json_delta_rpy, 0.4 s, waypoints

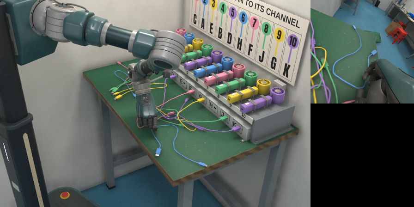R 290 -347 11, 15 -4 -99, -65 -76 -7, 11, tips 17 28 106, 18 66 108, 6 44 74, -10 40 65, -22 39 59. Base. Camera -606 -1108 892, 64 54 -55, 64 -76 0

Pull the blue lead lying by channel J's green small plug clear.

{"arm": {"position": {"x": 38.1, "y": -50.9, "z": 32.3}, "rotation": {"roll": -1.8, "pitch": -1.7, "yaw": -5.5}, "thumb": {"thumb_x": 0.0, "thumb_y": 0.1, "thumb_z": 0.0}, "index": {"index_x": -0.4, "index_y": 0.3, "index_z": -0.4}, "middle": {"middle_x": -0.1, "middle_y": 0.5, "middle_z": -0.5}, "ring": {"ring_x": 0.0, "ring_y": 0.1, "ring_z": 0.3}, "little": {"little_x": 0.2, "little_y": 0.0, "little_z": 0.0}}, "base": {"forward": 0.2, "left": -0.1, "turn_left": 0.0}}
